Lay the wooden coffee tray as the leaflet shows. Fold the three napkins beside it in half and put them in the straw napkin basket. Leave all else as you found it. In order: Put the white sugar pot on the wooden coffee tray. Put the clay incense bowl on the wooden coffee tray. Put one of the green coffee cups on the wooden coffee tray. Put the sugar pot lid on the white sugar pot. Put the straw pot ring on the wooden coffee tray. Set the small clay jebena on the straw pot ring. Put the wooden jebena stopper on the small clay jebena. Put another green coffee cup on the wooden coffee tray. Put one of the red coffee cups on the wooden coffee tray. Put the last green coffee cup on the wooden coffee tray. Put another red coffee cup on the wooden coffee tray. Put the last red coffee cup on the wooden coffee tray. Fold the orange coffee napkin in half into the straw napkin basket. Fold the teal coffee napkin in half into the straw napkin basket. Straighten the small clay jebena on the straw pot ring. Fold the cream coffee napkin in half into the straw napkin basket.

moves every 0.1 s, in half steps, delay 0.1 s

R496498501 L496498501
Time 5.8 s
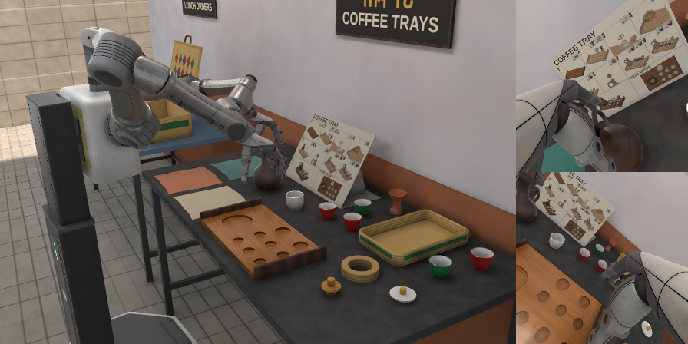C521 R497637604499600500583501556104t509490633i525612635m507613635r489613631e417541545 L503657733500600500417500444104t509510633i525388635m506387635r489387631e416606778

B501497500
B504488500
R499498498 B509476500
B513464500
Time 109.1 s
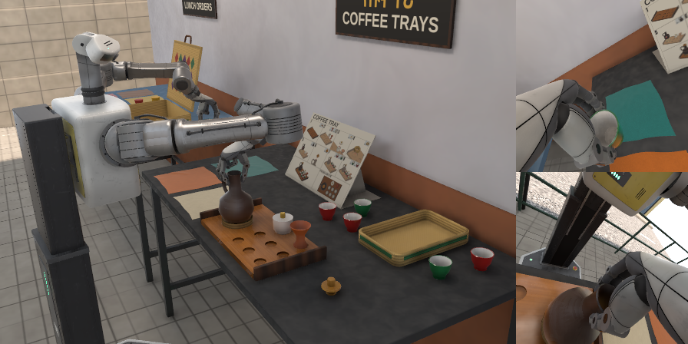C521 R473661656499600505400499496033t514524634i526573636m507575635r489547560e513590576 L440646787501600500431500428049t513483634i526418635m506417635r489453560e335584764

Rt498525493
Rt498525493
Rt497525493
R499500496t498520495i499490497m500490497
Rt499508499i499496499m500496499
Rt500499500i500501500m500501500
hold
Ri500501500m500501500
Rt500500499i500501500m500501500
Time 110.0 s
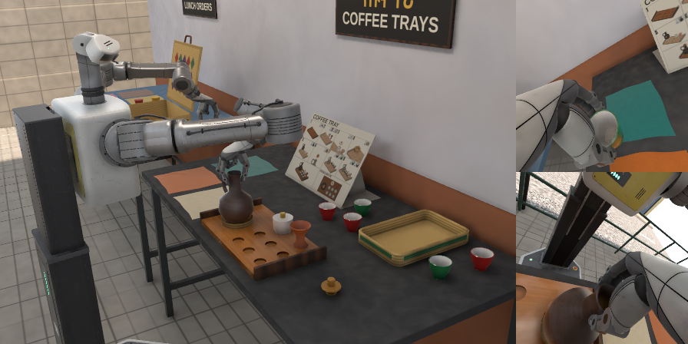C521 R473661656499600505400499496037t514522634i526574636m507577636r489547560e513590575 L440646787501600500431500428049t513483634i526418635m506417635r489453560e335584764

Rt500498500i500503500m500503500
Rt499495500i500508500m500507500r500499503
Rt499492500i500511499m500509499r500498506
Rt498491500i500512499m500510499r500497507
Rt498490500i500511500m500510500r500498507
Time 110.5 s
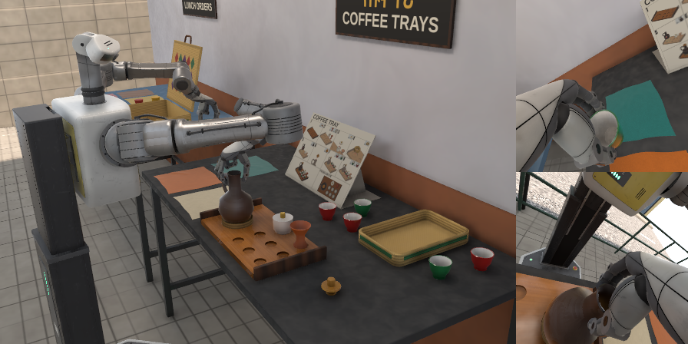C521 R473661656499600505400499496052t513516634i526584635m507584635r489545565e513590575 L440646787501600500431500428049t513483634i526418635m506417635r489453560e335584764

Rt499491500i500509500m500509500
Rt499495500r500500503
hold
hold
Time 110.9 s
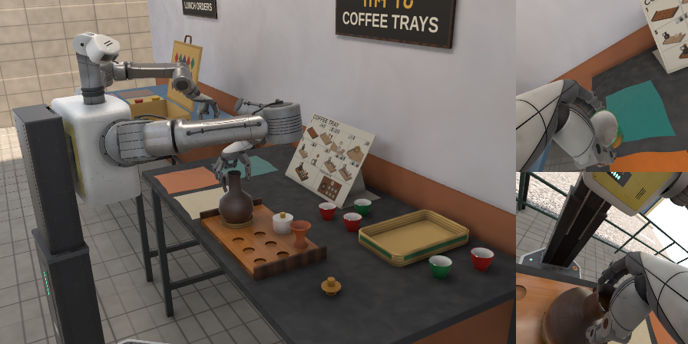C521 R473661656499600505400499496072t511507634i526594635m507595635r489544571e513590575 L440646787501600500431500428049t513483634i526418635m506417635r489453560e335584764

Rt500501500
hold
Rr500500501
hold
R499496498
R499484498
R499468496
R499448496
R501432496
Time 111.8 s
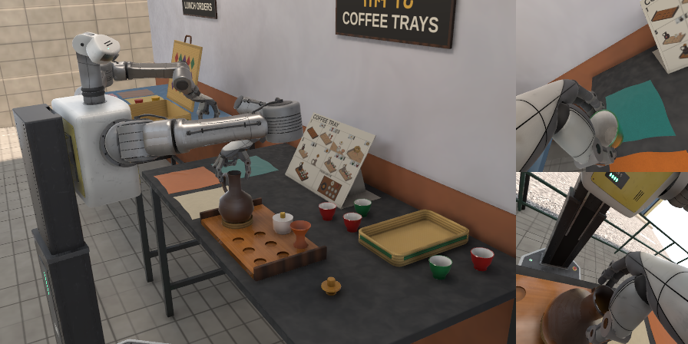C521 R473658656499600505400499496071t512507634i526595635m507595635r489544572e513589575 L440646787501600500431500428049t513483634i526418635m506417635r489453560e335584764

R509426484500506500500e494460477
R520432470499514503500e492460458
R532458451499524503500e491474436
R543488439498530501500e490490419
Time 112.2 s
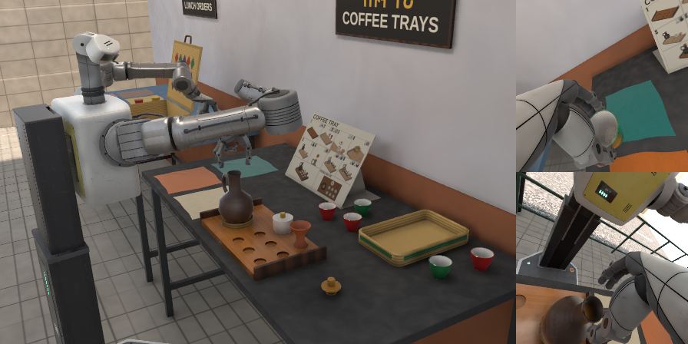C521 R475644654499600505400499501071t512507634i526595635m507595635r489544572e512581570 L440646787501600500431500428049t513483634i526418635m506417635r489453560e335584764

R549504433498532501500e487498418 Lt501491499m501504499
R549508433498532501500e483498419
R548508435498532501500
R546508436498532501500
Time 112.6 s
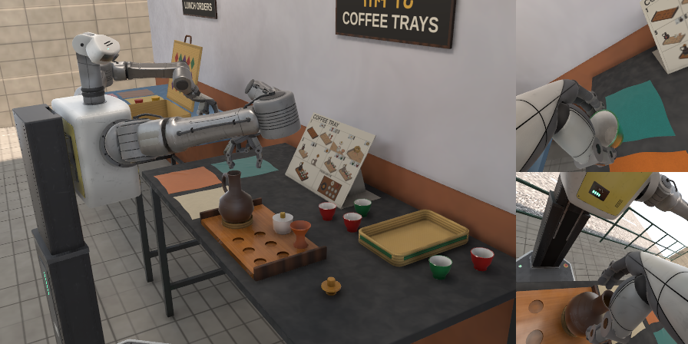C521 R485643641499600504403498523071t512507634i526595635m507595635r489544572e509578551 L440646787501600500431501428049t513483634i526418635m507417635r489453560e335584764

R548508435498534501500
R548508435498532501500
R547508433497532499500
R548508435497532499500e468492441
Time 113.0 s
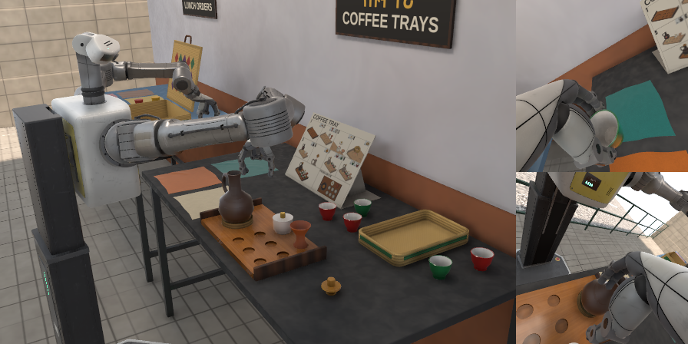C521 R496645628499600503411498546071t512507634i526595635m507595635r489544572e503578534 L440646787501600500431500428049t513483634i526418635m507417635r489453560e335584764

R548506435498532501500e468490448
R546506436498532501500e466492450
R547510433497532499500e464492451
R547512433497532499500
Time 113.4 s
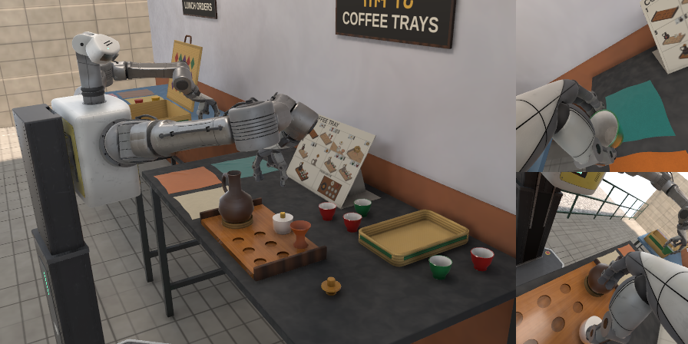C521 R506647614499600502425498566071t512507634i526595635m507595635r489544572e495576521 L440646787501600500431500428049t513483634i526418635m507417635r489453560e335584764

R549516431498532501500
R548522429498532501500
R547530425499532498500
R544534424499532498500
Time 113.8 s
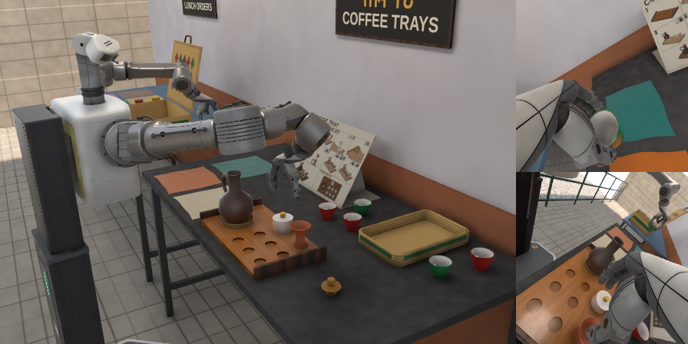C521 R517650600499600501442499581071t512507634i526595635m507595635r489544572e488576512 L440646787501600500431501428049t513483634i526418635m507417635r489453560e335584764

R540538425499528498500
R541542427500528500500
R539544428500526500500
R539544428499526498500
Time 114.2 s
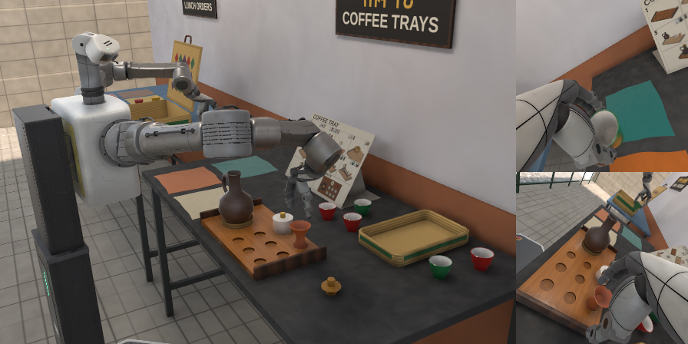C521 R526659584499600501461499592071t512507634i526595635m507595635r489544572e482576506 L440646787501600500431501428049t513483634i526418635m507417635r489453560e335584764

R538544426497526499500
R537544427499526498500
R537544428499526498500
R537544428500526500500
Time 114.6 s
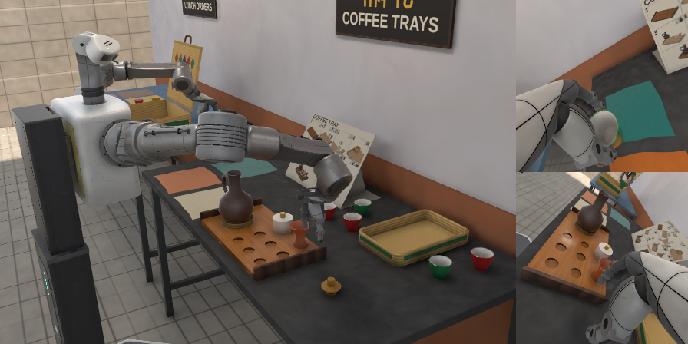C521 R535669569500600501480499598071t512507634i526595635m507595635r489544572e479577503 L440646787500600500431501428049t513483634i526418635m507417635r489453560e335584764

R533540436500524500500
R528532446499520498500
R520524459497514499500
R514516472497510499500
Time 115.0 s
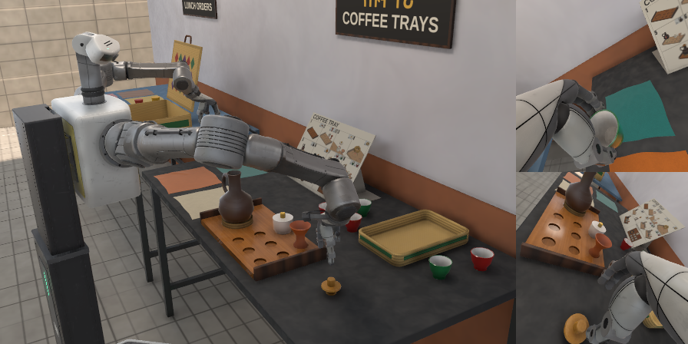C521 R542677556500600501497499600071t512507634i526595635m507595635r489544572e479579503 L440646787500600500431501428049t513483634i526418635m507417635r489453560e335584764

R508508485
hold
hold
hold
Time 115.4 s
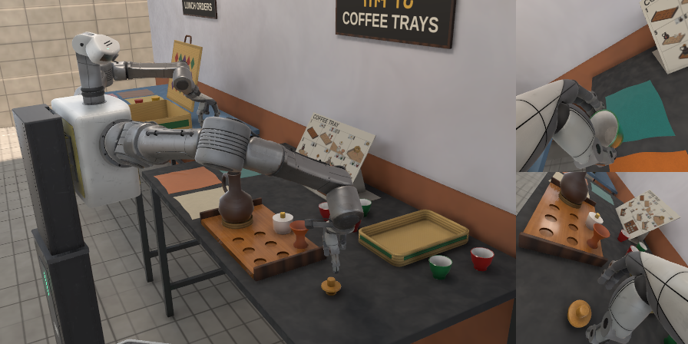C521 R545680551500600500501500600071t512507634i526595635m507595635r489544572e480581503 L440646787500600500431501428049t513483634i526418635m507417635r489453560e335584764

hold
hold
R497496503
hold
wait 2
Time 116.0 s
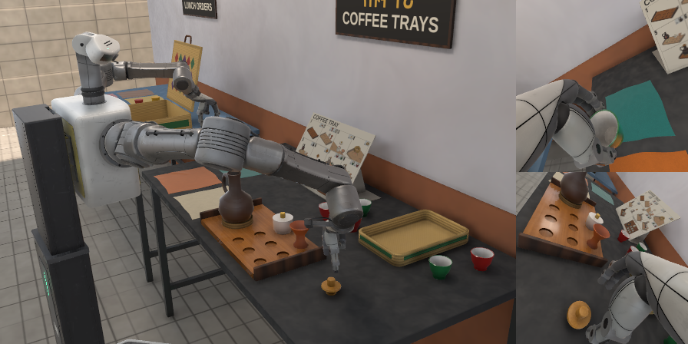C521 R545680552500600500501500600071t512507634i526595635m507595635r489544572e480580503 L440646787500600500431501428049t513483634i526418635m507417635r489453560e335584764

R496504499t501504500i500496500m500497500
R496508499t501507500i500492500m500493500
R498514501t502510500i500489500m500490500e511506509
R498520501t502510500i500494500m500489500e515506512
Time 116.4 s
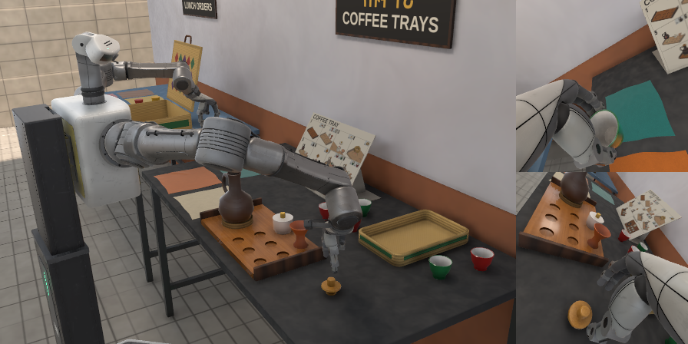C521 R544681552500600500501500600061t512512634i526589635m507590635r489544572e480581503 L440646787500600500431501428049t513483634i526418635m507417635r489453560e335584764

R498524501t501504500i500495500m500495500
R497526497t500503500i500496500m500496500
R495528497t500499500i500499500m500499500
R496528499t500506500i499497500m500496500r500500499
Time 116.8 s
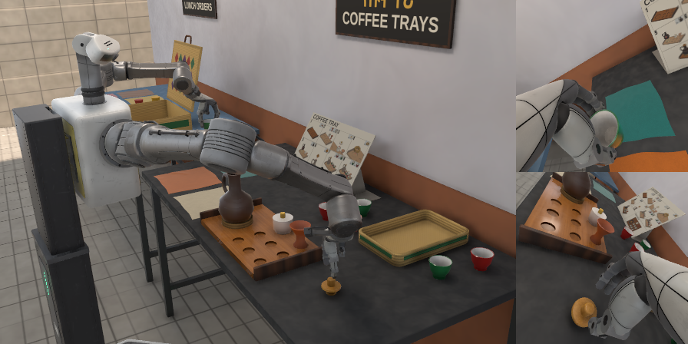C521 R544687552500600500501500600047t513519634i526582635m507582635r489544572e482582504 L440646787500600500431500428049t513483634i526418635m507417635r489453560e335584764

R498526501502500499500t500500501i500499500m500499500r501500500
R497526499t500502500i500499500m500499500
R497524499m500501500
R496518499
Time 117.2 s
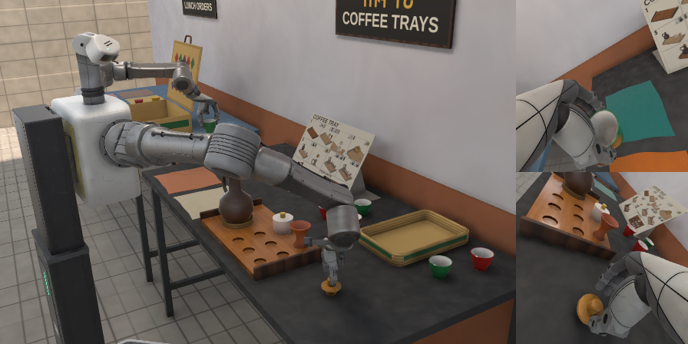C521 R544693552500600501501499600044t514521634i526581635m507580635r490544571e484585506 L440646787500600500431501428049t513483634i526418635m507417635r489453560e335584764

R498512501
R498508501
hold
R497500499
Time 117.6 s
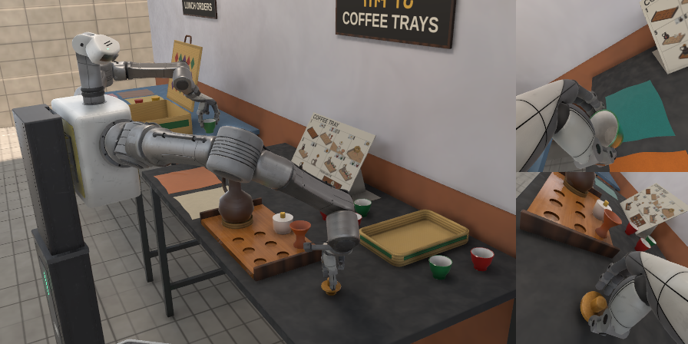C521 R544696552500600501501499600043t514521634i526581635m507581635r490544571e486587506 L440646787500600500431501428049t513483634i526418635m507417635r489453560e335584764

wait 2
Rt500501500i500499500m500499500
Rt501504500i500496500m500495500
hold
Rt501504500i500496500m500495500
Rt500503500i500496500m500495500
